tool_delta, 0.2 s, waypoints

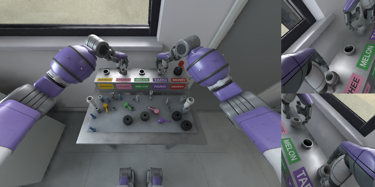R 119 407 463, -1 100 1, -50 -1 87, 26, tips 15 18 124, 15 75 126, 7 44 72, -10 40 64. L -105 406 465, 0 100 2, -50 2 -86, 25, tips 15 -19 124, 15 -75 126, 6 -43 72, -10 -41 64. Base. Head 0 55. Camera 546, 0 82 57, 100 0 0

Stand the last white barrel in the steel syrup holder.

R500500498500500500501t500499500i500500500m500500501r500500501 L500500498500500500501t500500500i500500500m500499502r500501502 B500500500 E500500
